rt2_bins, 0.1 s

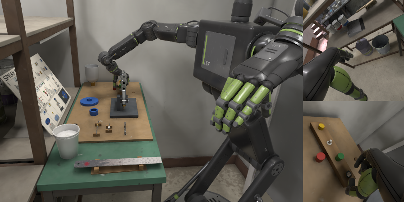R 294 -593 55, 0 1 -100, -96 -26 0, 16, tips 17 25 106, 17 68 107, 6 44 73, -10 40 65, -22 39 59. L 333 385 352, 0 0 -100, -100 0 0, 96, tips 15 12 123, 21 -106 124, 4 -106 125, -13 -107 122, -28 -104 102. Base. Camera 637 653 534, -37 -84 -40, -92 39 4

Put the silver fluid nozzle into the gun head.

0 128 128 127 128 128 128 209 128 128 128 128 128 128 128 128 128 128 128 128 128 128 128 128 128 128 128 128 128 0 128 128 128 128 128 128 128 128 128 128 128 128 128 128 128 128 128 128
